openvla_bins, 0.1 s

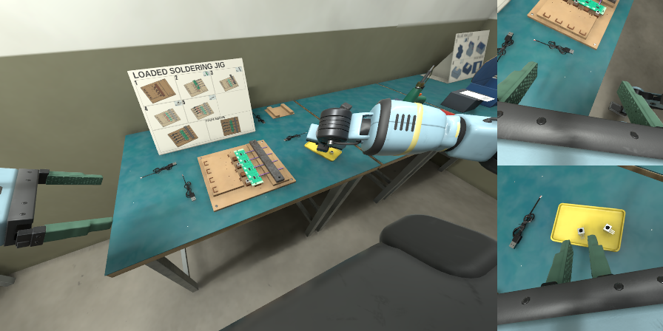R 270 -82 604, 30 6 95, 90 31 -30, 22. L -282 64 311, 60 10 79, 62 57 -54, 110. Base. Head -23 46. Camera 448, 0 -69 -72

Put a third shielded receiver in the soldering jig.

131 127 137 128 128 128 44 128 128 128 128 128 128 255 128 128 128 128 128
